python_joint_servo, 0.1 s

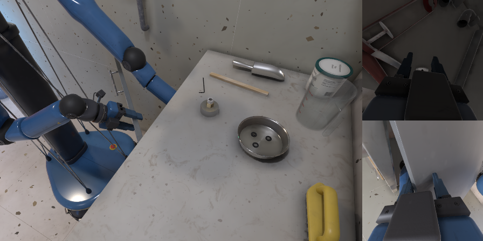R joints -25 -8 128 16 -73 71, 451 26 843, 54 55 -64, -44 -46 -77, 51. L joints 0 41 19 7 -21 20, 738 204 603, 63 -5 -78, 32 -89 31, 51. Torso joints 558. Camera 841 -366 1460, -29 58 -76, 90 44 -1
right.servo_j([-0.443, -0.139, 2.239, 0.282, -1.270, 1.246])
right.gripper.move(0.051)
left.servo_j([-0.003, 0.710, 0.325, 0.123, -0.359, 0.350])
left.gripper.move(0.051)
torso.move(0.558)

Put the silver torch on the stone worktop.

right.servo_j([-0.442, -0.144, 2.230, 0.281, -1.257, 1.249])
right.gripper.move(0.048)
left.servo_j([-0.063, 0.756, 0.218, -0.084, -0.364, 0.596])
